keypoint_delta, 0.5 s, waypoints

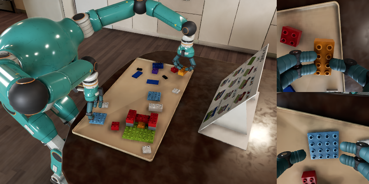R -187 676 722, 1 100 -1, 15 1 99, 53, tips 0 -36 133, 12 34 134, -12 34 134. L 246 668 1053, 0 100 0, 81 0 -58, 18, tips 0 18 130, 12 -17 131, -12 -17 131. Base. Camera 722, 0 62 79, 100 0 0

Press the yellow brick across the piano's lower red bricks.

R501500502500501496499501506t500500500i500500500m500500500 L398485345477501500520501498t500496498i500504499m500505498 B500500500
